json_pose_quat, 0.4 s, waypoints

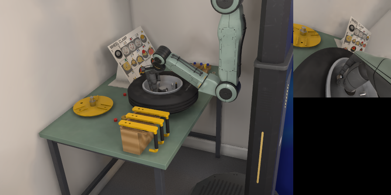R 481 -52 849, 0 0 -100, 73 -68 0, 4, tips 18 40 149, 22 73 150, 8 54 84, -14 51 74. Base. Camera -289 1327 1647, 45 -76 -47, -88 -47 -8
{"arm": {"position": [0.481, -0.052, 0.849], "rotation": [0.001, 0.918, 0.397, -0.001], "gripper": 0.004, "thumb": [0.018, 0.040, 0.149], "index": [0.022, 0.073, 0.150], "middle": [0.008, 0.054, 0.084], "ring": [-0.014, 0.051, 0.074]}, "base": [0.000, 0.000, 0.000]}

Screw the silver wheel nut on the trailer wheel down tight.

{"arm": {"position": [0.481, -0.052, 0.850], "gripper": 0.011, "thumb": [0.020, 0.036, 0.149], "index": [0.020, 0.078, 0.150]}}
